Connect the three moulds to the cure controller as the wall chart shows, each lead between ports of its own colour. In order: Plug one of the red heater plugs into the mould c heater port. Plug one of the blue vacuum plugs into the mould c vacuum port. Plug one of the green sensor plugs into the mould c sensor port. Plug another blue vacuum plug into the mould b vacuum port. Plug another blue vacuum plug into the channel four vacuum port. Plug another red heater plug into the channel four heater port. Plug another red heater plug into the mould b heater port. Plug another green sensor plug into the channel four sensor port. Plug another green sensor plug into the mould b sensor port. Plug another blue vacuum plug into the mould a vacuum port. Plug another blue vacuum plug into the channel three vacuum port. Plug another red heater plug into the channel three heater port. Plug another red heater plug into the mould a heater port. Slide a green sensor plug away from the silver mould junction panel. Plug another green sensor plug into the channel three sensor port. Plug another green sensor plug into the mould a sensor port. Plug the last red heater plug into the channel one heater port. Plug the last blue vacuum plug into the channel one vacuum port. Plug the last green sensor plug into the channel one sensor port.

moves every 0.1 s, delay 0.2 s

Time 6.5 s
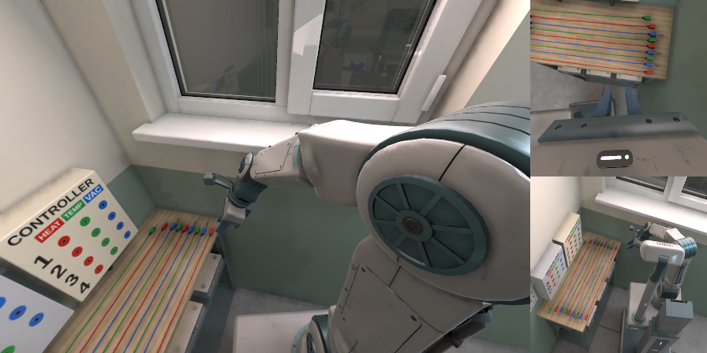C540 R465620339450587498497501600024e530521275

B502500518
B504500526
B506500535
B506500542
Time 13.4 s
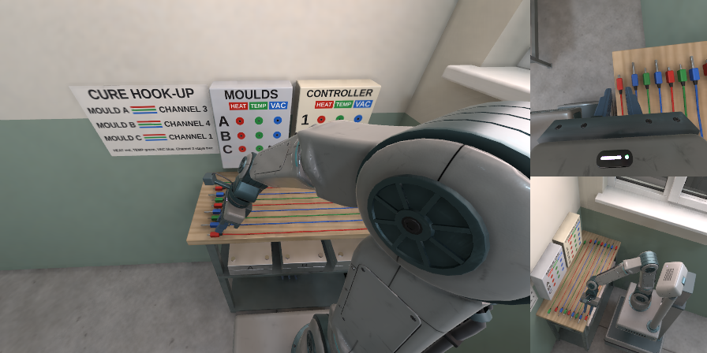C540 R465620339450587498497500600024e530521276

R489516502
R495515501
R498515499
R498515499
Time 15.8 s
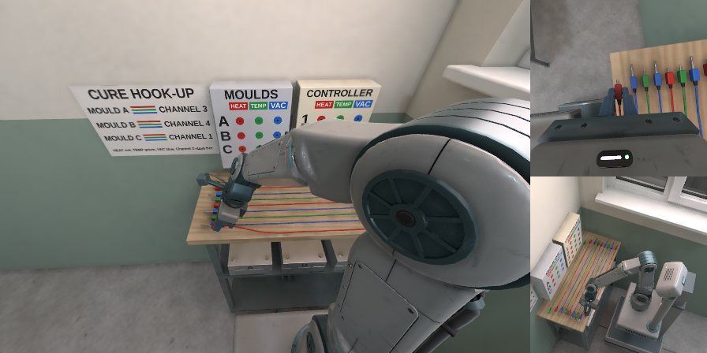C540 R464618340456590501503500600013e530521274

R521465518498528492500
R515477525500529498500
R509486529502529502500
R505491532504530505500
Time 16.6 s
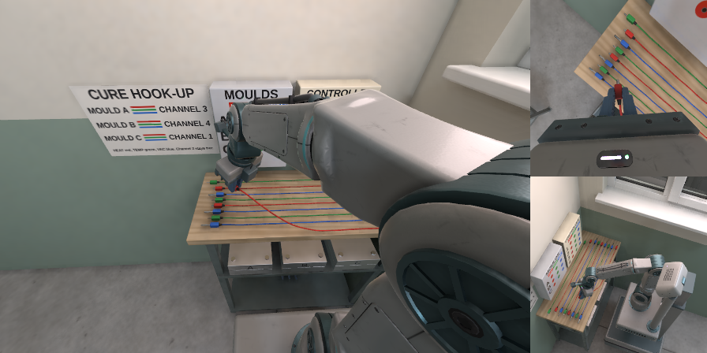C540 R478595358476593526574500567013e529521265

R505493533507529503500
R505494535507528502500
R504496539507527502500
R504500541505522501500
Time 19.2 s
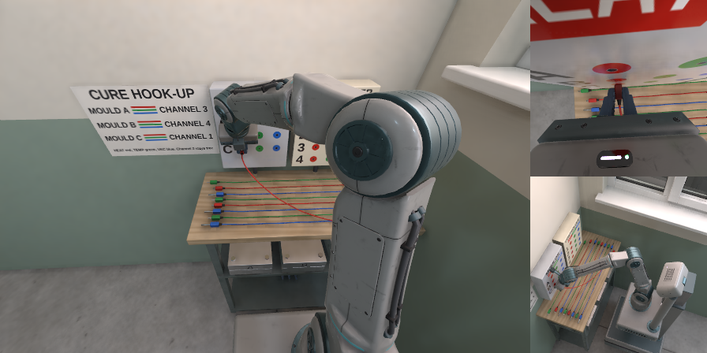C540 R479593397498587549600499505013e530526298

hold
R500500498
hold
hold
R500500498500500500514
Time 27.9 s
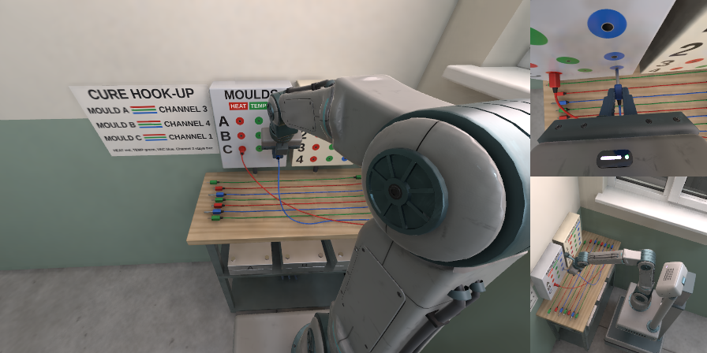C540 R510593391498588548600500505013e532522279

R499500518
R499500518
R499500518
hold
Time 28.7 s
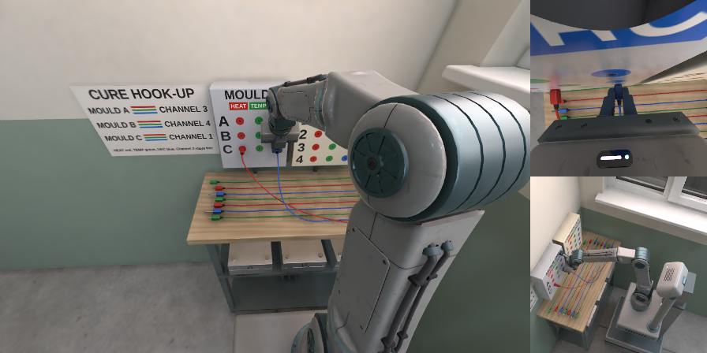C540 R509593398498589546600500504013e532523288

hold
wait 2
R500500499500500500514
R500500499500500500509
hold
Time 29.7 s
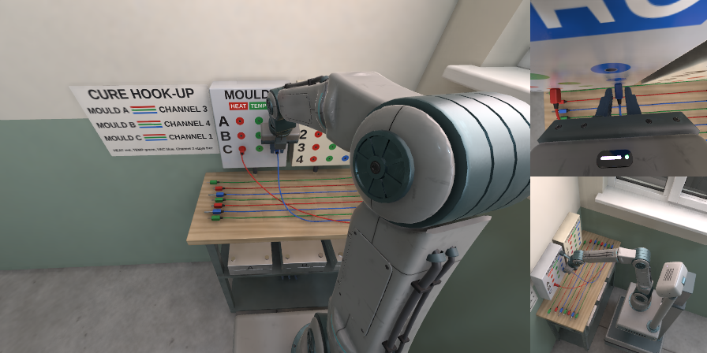C540 R509593397498588548600500505022e532523286

R487489460500481500500
R481503453500473500500
R479510452500469501500
R476513454500468501500
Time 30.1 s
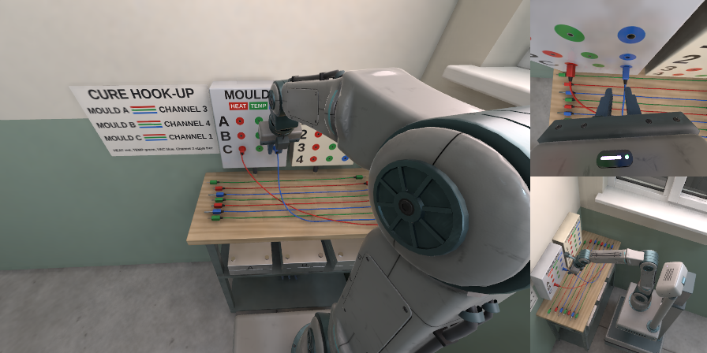C540 R506587385490588547597500522022e532521276

R473514458500468501500
R468514464500468501500
R462515472500468501500
R456515480500469501500
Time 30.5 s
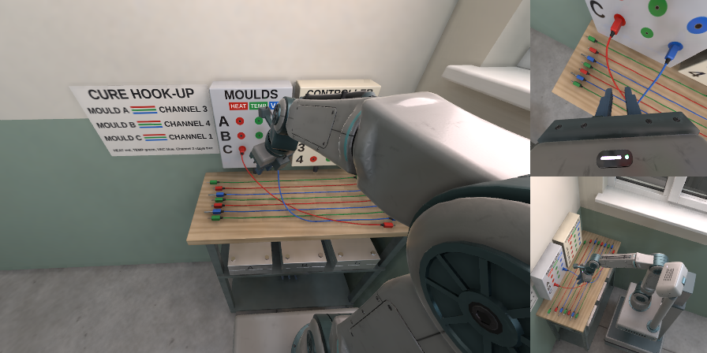C540 R496592367470587538579500562022e532521262

R452515484500469501500
R450515487500468501500
R451517488500468501500
R457525489500470501500
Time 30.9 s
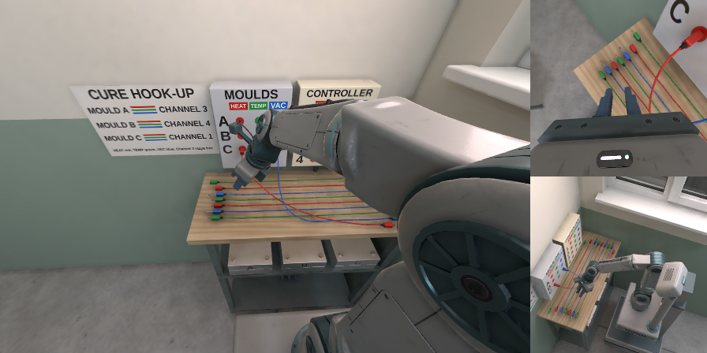C540 R478598359456587522545500589022e533521266

R468538492500474501500
R481544495500479501500
R492542498500485501500
R499528499500492501500
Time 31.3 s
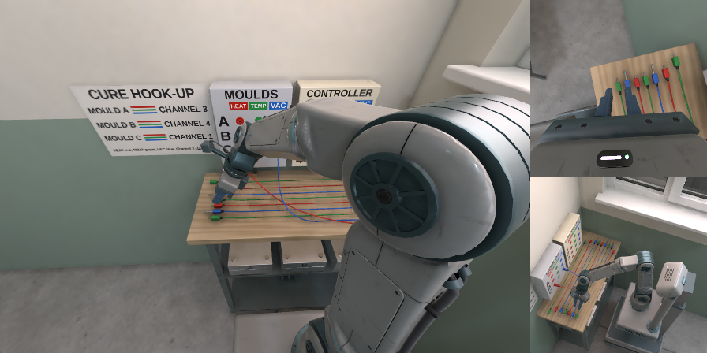C540 R461613355450587501503500600022e528523285

R501514500500497500500
hold
hold
hold
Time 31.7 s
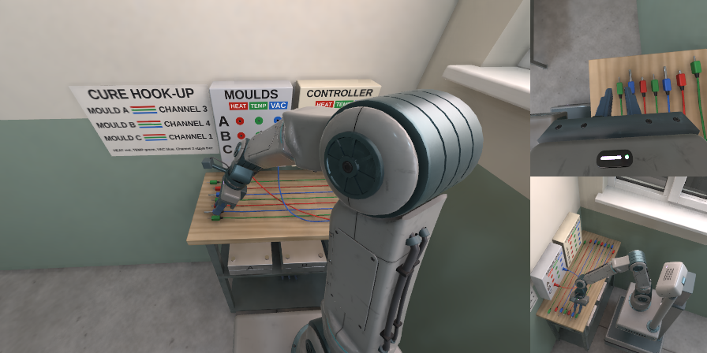C540 R461620355450587498496500600022e527524291

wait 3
R497512499500500500497
R495523499
R494526499
R496519500
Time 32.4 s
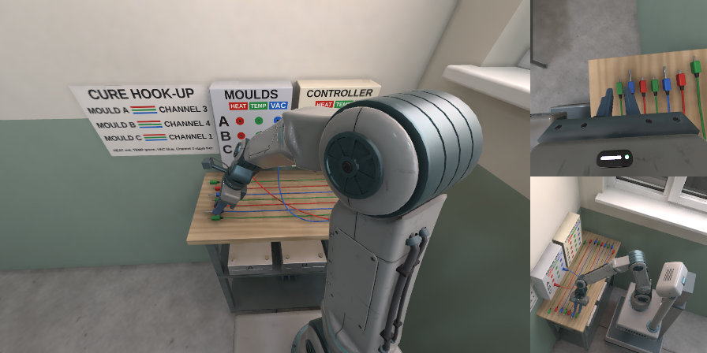C540 R460623355450587498496500600019e526525294

R497513500
R498510500
hold
hold
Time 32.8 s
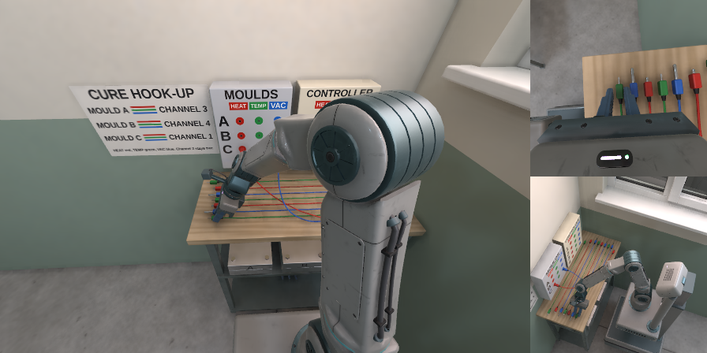C540 R458631355450587498496500600019e525526298

hold
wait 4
R500500500500500500481
hold
hold
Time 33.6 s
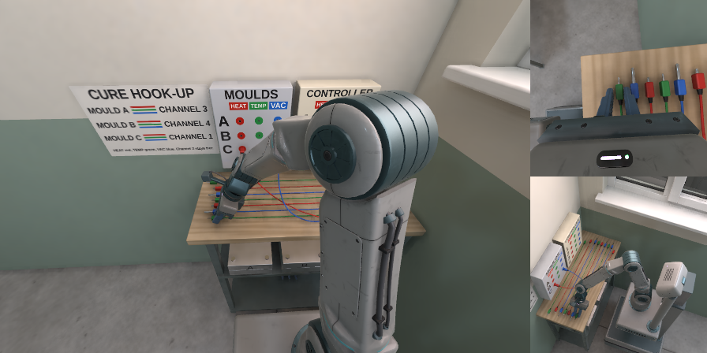C540 R458631355450587498496500600019e525526298

hold
R502492501
R505476501500501498500
R512458501500503494500
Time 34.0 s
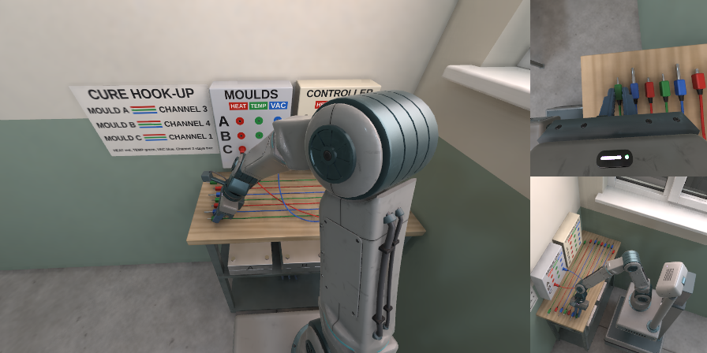C540 R458631355450587498496500600013e525526298

R521447500500506488500
R529443503500510484500
R534442507499516482500
R533451512498522487500
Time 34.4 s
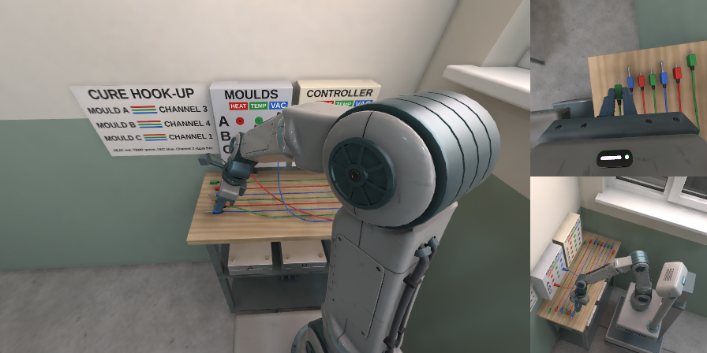C540 R466611355462593501504500600013e528523284

R527466516499528495500
R521480518501530501500
R517486519502531504500
R516488520503531506500
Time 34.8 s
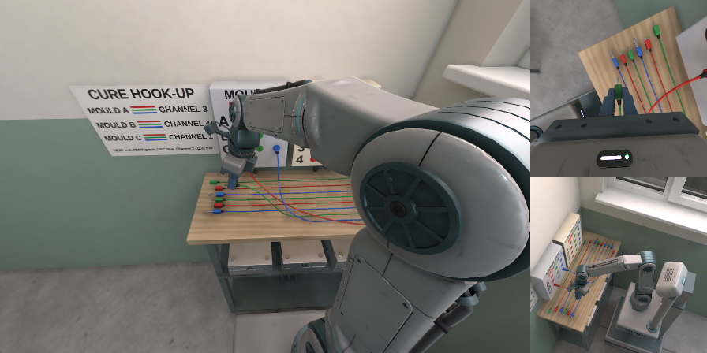C540 R476597360473596510534500594013e530522278

R516490519505532506500
R516490519506532505500
R515489519506531504500
R515489520506531503500
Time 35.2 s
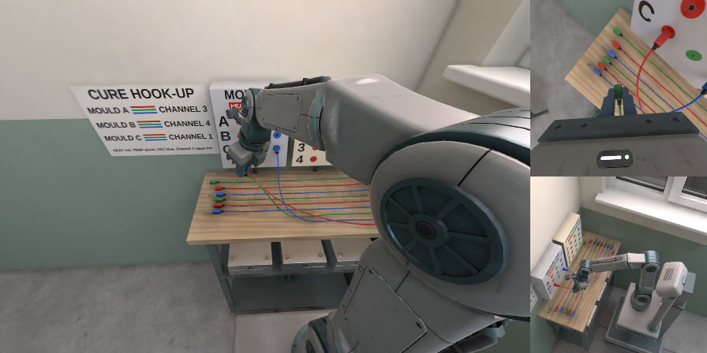C540 R483592368474593526571500571013e532521274

R515489520506531503500
R516493524506530502500
R517501531506529502500
R514509535504524501500
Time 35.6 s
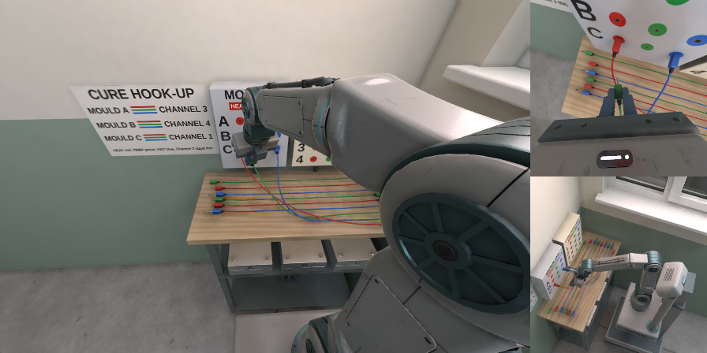C540 R489587376484589543594500535013e532521271

R511515533502516500500
R507514524501508500500
R504508512
hold
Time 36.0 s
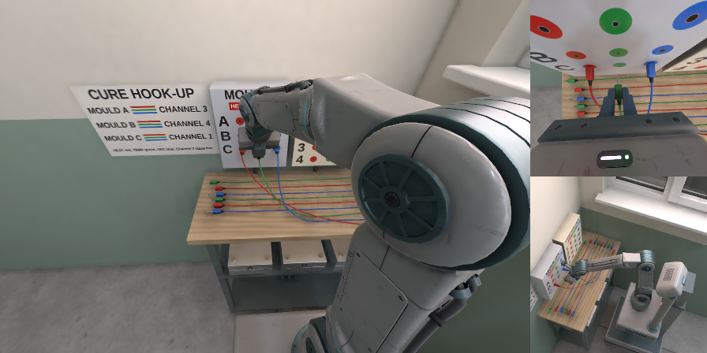C540 R494592389497587549600500506013e530522279

hold
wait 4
R499500505
R499500510
R499500514
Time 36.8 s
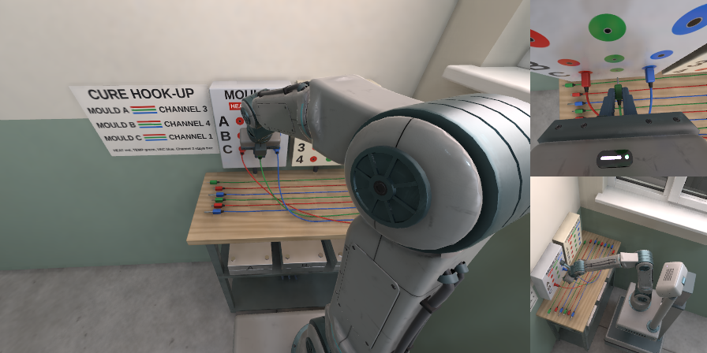C540 R495593390497586550600500505013e530522282

R499499515
R499500515
R499500516500500500500
R499500513
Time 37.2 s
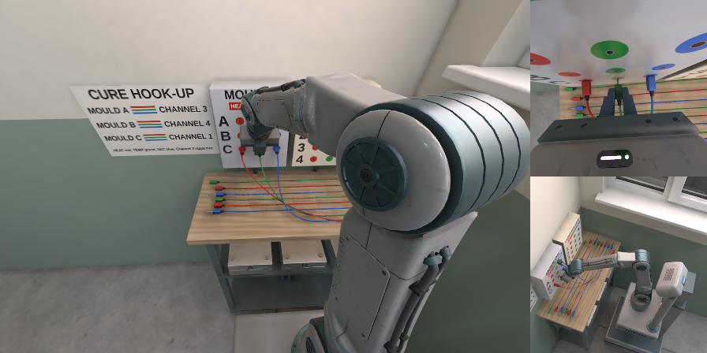C540 R494592395497587550600500505013e529523287

R499500511
R499500504
R499500500
R499500499
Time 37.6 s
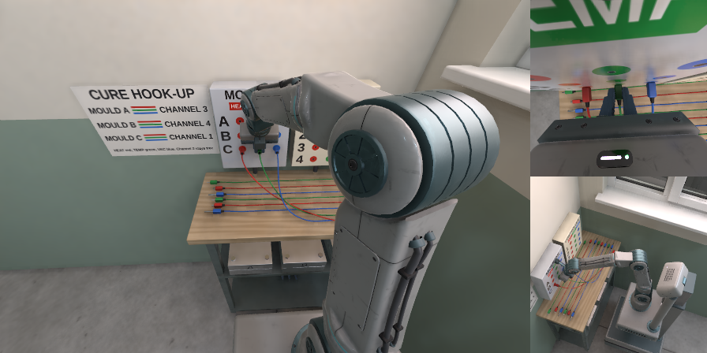C540 R494592398498588548600500505013e528524291

R500500499
R500500499
hold
hold
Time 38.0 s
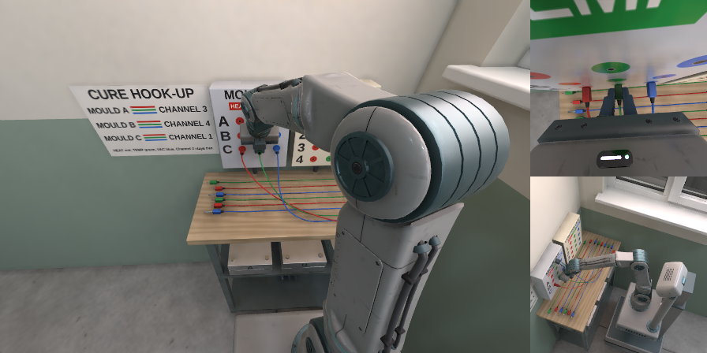C540 R494593397497587550600500505013e529523289

R500500499500500500540
R500500499500500500540
R500500500500500500530
hold
hold
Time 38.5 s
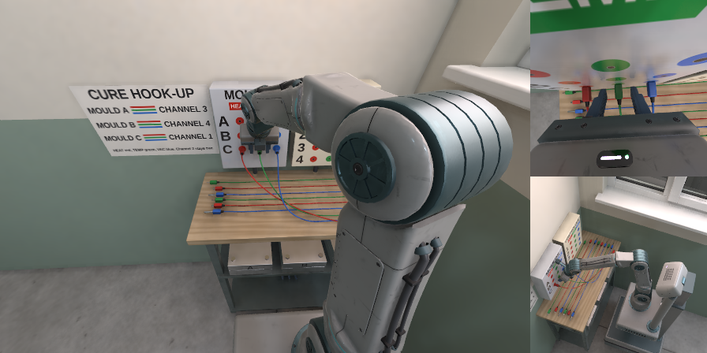C540 R494593397497587550600500505053e529523288

hold
R500493494500499500500
R499481485500498500500
R495479469500492500500
R489491453500483500500
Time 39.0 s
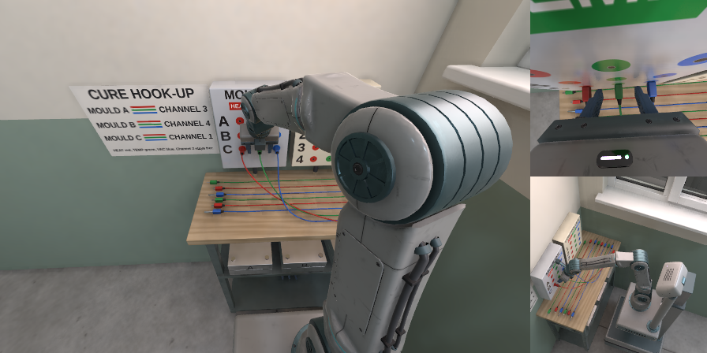C540 R494592396497587550600500505057e529523288

R484506442500475500500
R480514441500470500500
R478517449499468500500
R476517460499468500500
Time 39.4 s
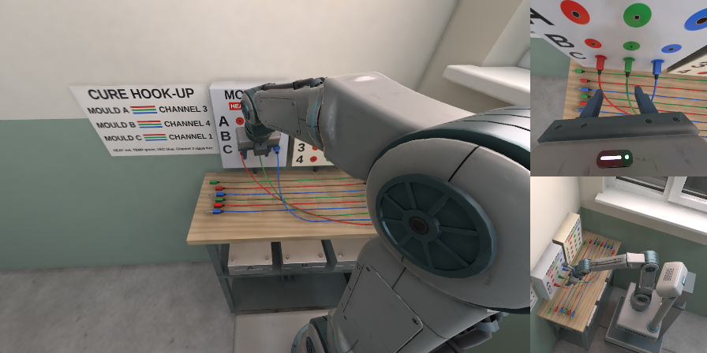C540 R490588380487586549597500526057e532521272

R473515473499468501500
R471513484499468501500
R471512491499468501500
R471512492500469500500
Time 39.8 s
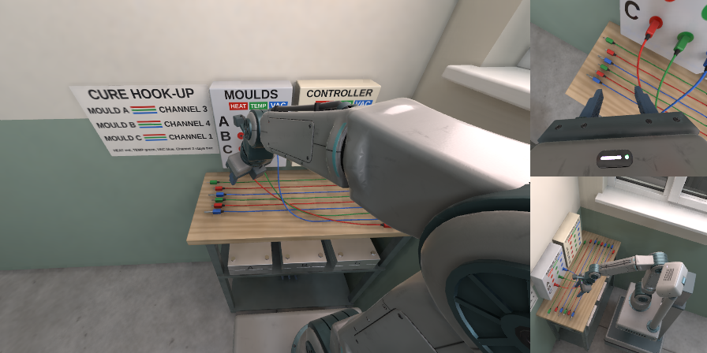C540 R481594363468587538576499565057e535521263

R471513492500469500500
R472515493500468501500
R476524495500469501500
R482536495500472501500
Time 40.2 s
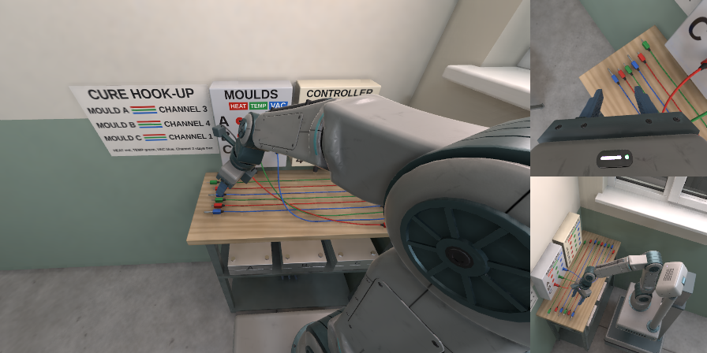C540 R469599359455587521541500591057e532521272

R489543496500478500500
R496541498500484500500
R499529499500491500500
R501514500500496500500
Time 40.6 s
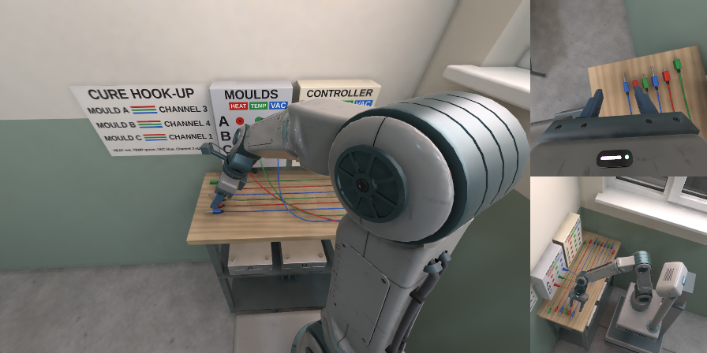C540 R461613357450587502504500600057e527523286

hold
hold
hold
hold
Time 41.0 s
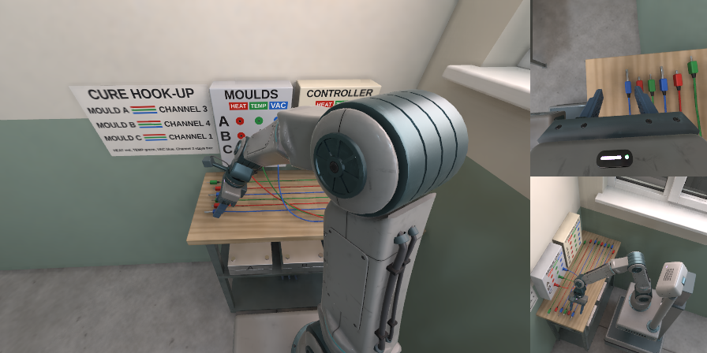C540 R461620357450587498495500600057e525524291

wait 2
R497512500
R494523500
R493526500
R496519499
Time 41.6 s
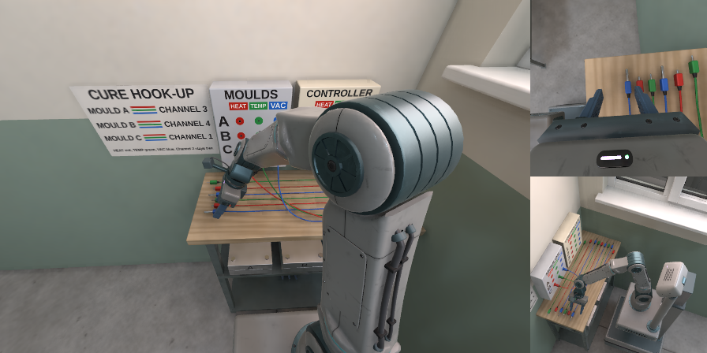C540 R460623357450587498495500600057e524525292

R497513499
R498509500
R499505500
hold
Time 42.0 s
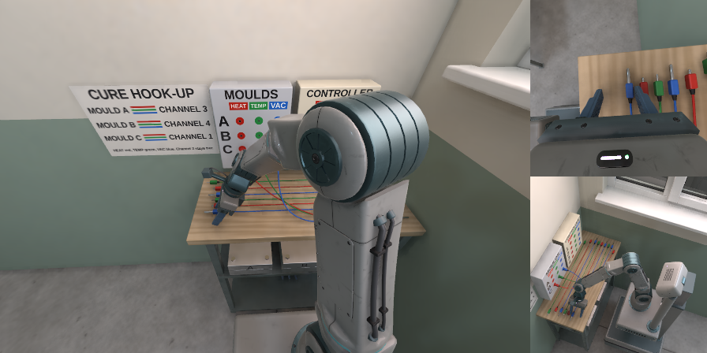C540 R458631357450587498495500600057e522526297

hold
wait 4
R500500500500500500460
R500500500500500500460
R500500500500500500460
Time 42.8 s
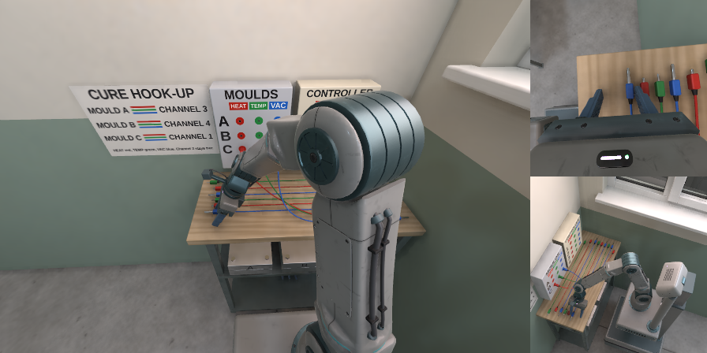C540 R458631357450587498495500600057e522527298

R500500500500500500476
hold
hold
R502492500500501500500
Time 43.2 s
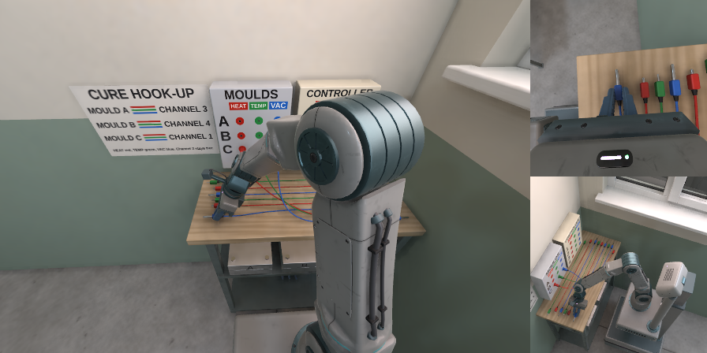C540 R458631357450587498495500600013e522527298

R505476500500503500500
R511460501500509500500
R519450501500518500500
R524447501500526500500
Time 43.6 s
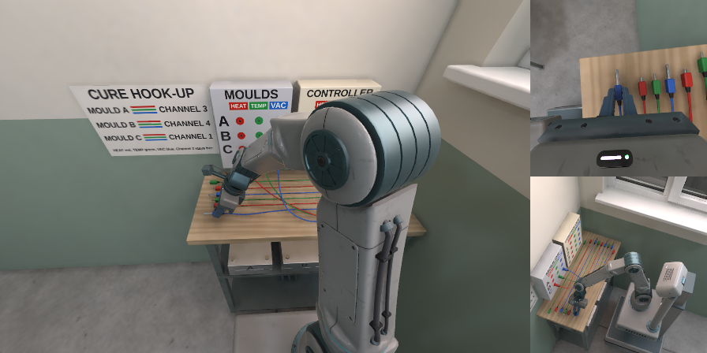C540 R459625357450587499498500600013e523526295

R526447501500531500500
R526450502500532500500
R527451503500532499500
R529454506500532499500
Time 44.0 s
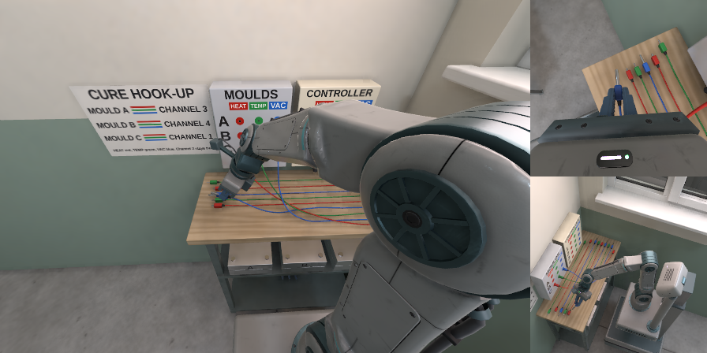C540 R470602358454586520540500592013e533521271

R531459510500532499500
R535466517500532500500
R538471522500532500500
R541476528500532500500
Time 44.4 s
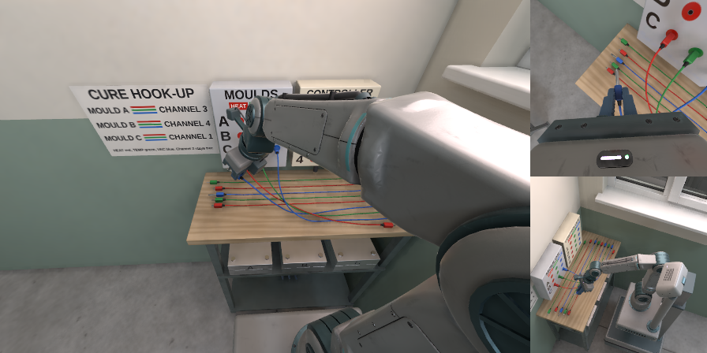C540 R481586360465587536572500570013e536521261

R543479530500532500500
R542485534500530500500
R539493539500527499500
R531504540500521499500
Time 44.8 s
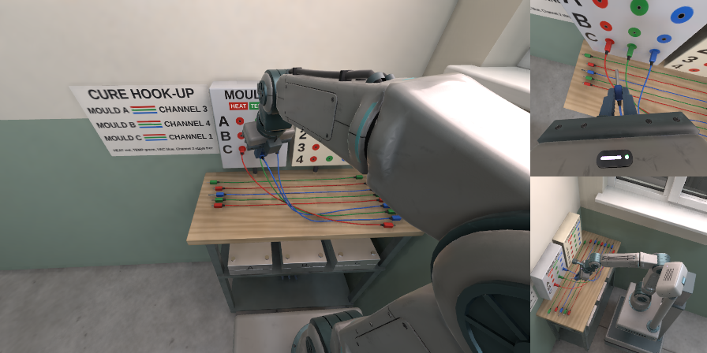C540 R498577371484587547595501532013e535522259

R521512536500514500500
R511513524501507500500
R504508512
R501502502500501500500
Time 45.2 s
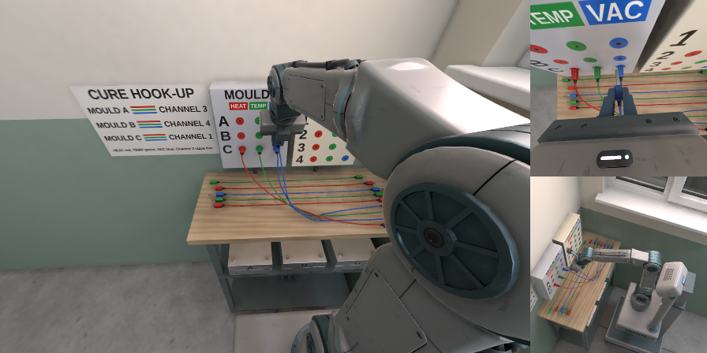C540 R509578386497587549600500506013e533521271

hold
R500500500500500500500
hold
hold
hold
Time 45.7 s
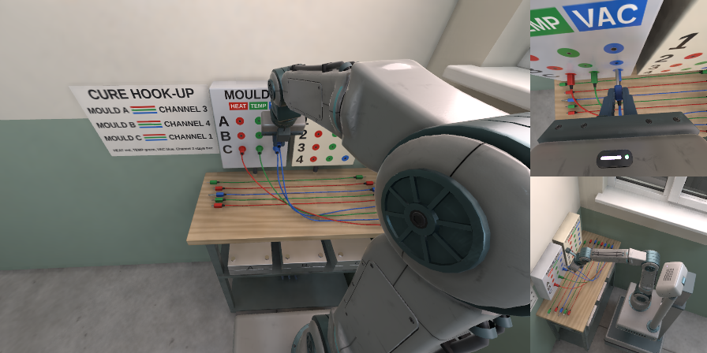C540 R510580388497587550600500505013e532521273

R500499504498501500500
R500499508497501500500
R500500513497501500500
R500500515
R500500517
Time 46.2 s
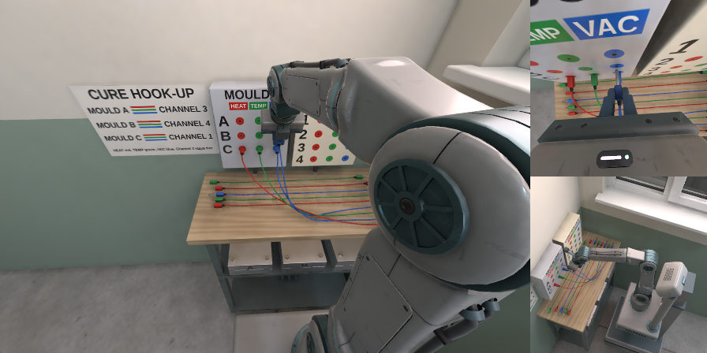C540 R510580390498588548600500504013e532521276

R499500517
R499499518
R499499518501500500500
R499500518
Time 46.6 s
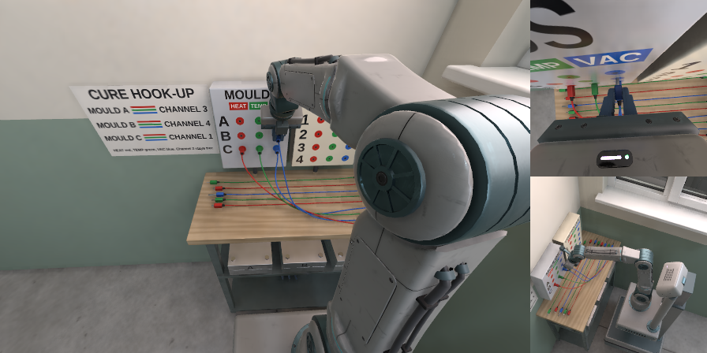C540 R509580396498589546600500504013e532522283

hold
R499500506
R500500499
R500500498
